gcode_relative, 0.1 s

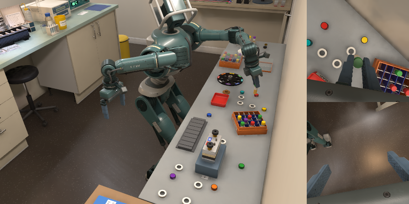R 57 -590 192, 0 0 -100, 0 -100 0, 110. L 548 -26 161, 25 20 -95, 60 -80 -1, 17. Base. Camera 785 -1378 915, -46 70 -55, 85 52 -5

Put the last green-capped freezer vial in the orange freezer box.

T2 G91 G1 X0.0 Y0.0 Z0.0 A0.0 B0.0 C0.0 S12.1
M100 (base) -0.4 -15.5 -0.8
